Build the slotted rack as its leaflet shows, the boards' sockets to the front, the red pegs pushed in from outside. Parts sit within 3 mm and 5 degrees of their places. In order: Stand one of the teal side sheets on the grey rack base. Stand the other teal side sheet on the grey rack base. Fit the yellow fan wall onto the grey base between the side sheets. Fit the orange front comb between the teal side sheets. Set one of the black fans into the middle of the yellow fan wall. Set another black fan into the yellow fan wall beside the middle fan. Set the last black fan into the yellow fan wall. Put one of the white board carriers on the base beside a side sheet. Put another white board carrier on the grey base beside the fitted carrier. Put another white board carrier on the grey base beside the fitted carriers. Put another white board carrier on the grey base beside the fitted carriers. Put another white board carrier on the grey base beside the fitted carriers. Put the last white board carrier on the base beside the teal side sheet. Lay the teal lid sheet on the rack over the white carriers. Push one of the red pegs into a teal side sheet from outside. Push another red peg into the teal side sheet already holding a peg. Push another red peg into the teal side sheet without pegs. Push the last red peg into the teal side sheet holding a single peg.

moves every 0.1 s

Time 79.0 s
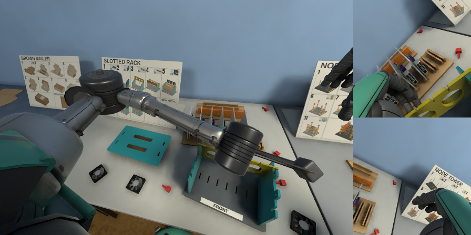C544 R575545306500600500547500588096t515488623i521606624m504606625r487607622l472604602e611544232 L534593304503600505456506410012t515467625i524441625m505441626r490458557l478459552e448546324 E528537

Lm501499500r500501506l500501503
Ll501502503
Lr500501505l501502503
Lr500500502l501501503
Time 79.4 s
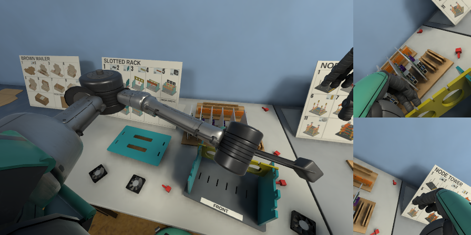C544 R575545306500600500547500588096t515488623i521606624m504606625r487607622l472604602e611544232 L534593304503600505456506410014t515468625i524439626m506439626r490459564l479461557e448546324 E528537

Lr500500502
hold
Ll500499501
hold
L500496501
L500486502
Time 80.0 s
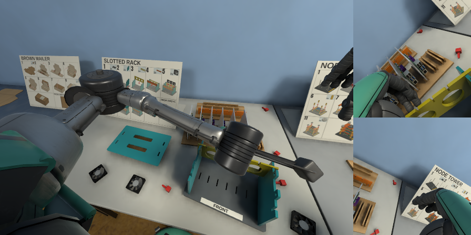C544 R575545306500600500547500588096t515488623i521606624m504606625r487607622l472604602e611544232 L534593304503600505456506410014t515468625i524439626m506439626r490459566l479461559e448546324 E528537

L501478510499499500500t500501500i499499500m500499500
L503475527499497500500
L506479544499495501500i500499500
L508488557499494501500e490490501
